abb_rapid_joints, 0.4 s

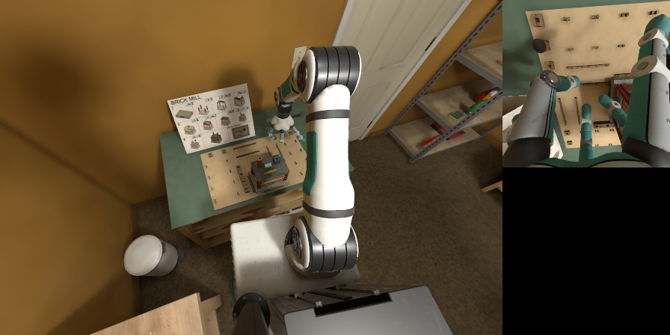R joints 6 44 96 -6 41 -134, 621 -76 152, -2 -7 -100, -68 74 -4, 44, tips 0 -30 146, 109 -35 133, 17 24 146, -18 24 146, -113 -37 129. Torso joints 830. Base. Camera 10 176 920, 50 -8 -86, -16 -99 0
MoveAbsJ [6.1,43.7,95.5,-6.1,41.3,-133.9], vmax, fine, tool0;
g_MoveTo 43.8;
Set_thumb [0.0,-29.6,146.3];
Set_index [109.0,-35.1,132.8];
Set_middle [17.5,24.3,146.4];
Set_ring [-17.5,24.5,146.5];
Set_little [-113.0,-36.7,129.0];
Set_torso [829.6];
Set_base [0.0,0.0,0.0];

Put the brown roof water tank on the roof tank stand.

MoveAbsJ [9.9,59.0,73.6,-1.7,47.2,-119.4], vmax, fine, tool0;
g_MoveTo 44.0;
Set_thumb [0.0,-29.5,145.9];
Set_index [113.3,-36.5,128.4];
Set_middle [16.8,23.6,146.5];
Set_ring [-18.3,25.1,146.1];
Set_little [-113.6,-37.0,128.5];
Set_base [0.0,0.1,0.0];
